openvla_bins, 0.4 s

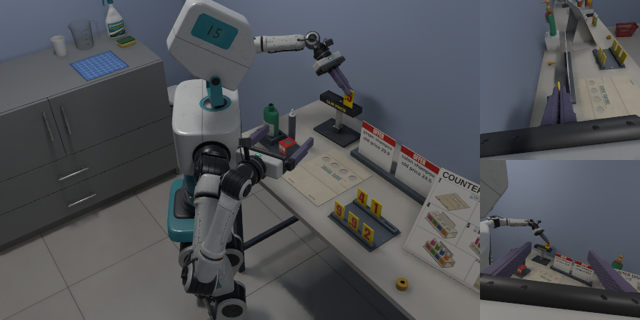R 132 -66 1414, 55 -49 68, 84 28 -47, 128. L 434 -271 2023, 54 83 -15, -77 43 -47, 3. Base. Camera 1323, -4 -78 -63

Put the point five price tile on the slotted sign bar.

128 128 128 128 128 128 255 128 131 131 128 128 128 1 128 128 128
